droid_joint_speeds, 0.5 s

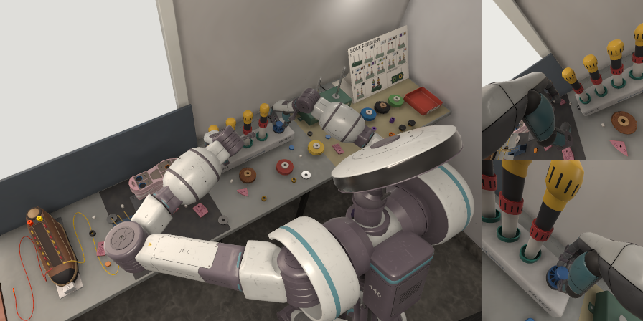R joints 50 38 -30 92 40 -65 12, 787 -284 98, 0 1 -100, 97 24 0, 25, tips 15 35 152, 35 81 154, 8 81 153. L joints 86 48 -76 122 40 -87 77, 658 122 263, 0 0 -100, -100 -10 0, 35, tips 24 -20 139, 23 -96 141, 9 -54 93. Torso joints 512. Base. Camera -110 476 1403, 50 -30 -81, -51 -86 1

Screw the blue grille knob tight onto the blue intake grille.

[-0.03, -0.08, 0.03, 0.06, -0.34, -0.17, 0.44, 0.91, 0.008, 0.003, 0.000, -0.001, -0.002, 0.000, 0.000, 0.000, 0.000, 0.00, 0.00, 0.00, 0.00, 0.00, 0.00, 0.00, 0.71, 0.000, 0.000, 0.000, 0.000, 0.000, 0.000, 0.000, 0.000, 0.000, 0.000, 0.000, 0.000, -0.002]
